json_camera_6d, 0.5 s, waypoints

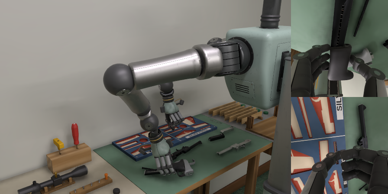R 146 162 1549, 18 96 23, 59 8 -80, 0, tips 0 0 145, 23 11 108, 0 11 108, -23 11 108. L 105 303 1256, 38 86 33, 20 -42 88, 43, tips 0 30 144, 23 -29 147, 0 -30 146, -23 -31 147. Base. Camera 739, 0 -95 -32
{"right": {"position": [0.146, 0.162, 1.549], "rotation": [0.788, -0.278, 0.549, 0.589, 0.081, -0.804], "gripper": 0.000, "thumb": [0.000, 0.000, 0.145], "index": [0.023, 0.011, 0.108], "middle": [0.000, 0.011, 0.108], "ring": [-0.023, 0.011, 0.108]}, "left": {"position": [0.105, 0.303, 1.256], "rotation": [-0.902, 0.273, 0.334, 0.198, -0.425, 0.883], "gripper": 0.043, "thumb": [0.000, 0.030, 0.144], "index": [0.023, -0.029, 0.147], "middle": [0.000, -0.030, 0.146], "ring": [-0.023, -0.031, 0.147]}, "base": [0.000, 0.000, 0.000]}

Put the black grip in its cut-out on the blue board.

{"right": {"position": [0.146, 0.162, 1.549], "rotation": [0.788, -0.278, 0.549, 0.589, 0.081, -0.804], "gripper": 0.000, "thumb": [0.000, -0.001, 0.145], "index": [0.023, 0.012, 0.109], "middle": [0.000, 0.012, 0.108], "ring": [-0.023, 0.011, 0.108]}, "left": {"position": [0.135, 0.311, 1.230], "rotation": [-0.921, 0.223, 0.319, 0.242, -0.313, 0.918], "gripper": 0.028, "thumb": [0.000, 0.003, 0.135], "index": [0.023, -0.013, 0.143], "middle": [0.000, -0.013, 0.142], "ring": [-0.023, -0.013, 0.143]}, "base": [0.000, 0.000, 0.000]}
